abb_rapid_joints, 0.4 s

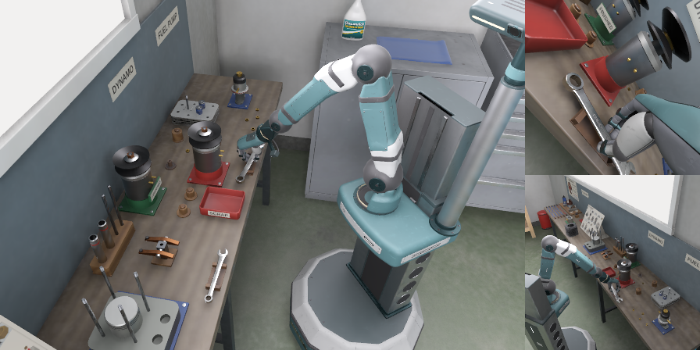R joints 55 11 132 -2 -25, 321 -380 26, -17 -20 -96, 81 -59 -2, 15, tips 16 27 125, 21 58 126, 4 56 125. Torso joints 483. Base. Camera 773 637 986, -32 -65 -68, -90 43 1
MoveAbsJ [55.5,10.9,132.1,-1.7,-24.8], vmax, fine, tool0;
g_MoveTo 14.7;
Set_thumb [16.5,27.2,125.1];
Set_index [21.1,57.6,125.5];
Set_middle [4.1,56.3,125.2];
Set_torso [482.9];
Set_base [0.0,0.0,0.0];

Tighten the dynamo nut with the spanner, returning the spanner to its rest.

MoveAbsJ [55.2,10.9,132.4,-2.6,-27.7], vmax, fine, tool0;
g_MoveTo 17.1;
Set_thumb [16.3,25.0,125.1];
Set_index [20.7,59.8,125.5];
Set_middle [4.0,58.8,125.0];
Set_base [-0.1,0.0,0.0];
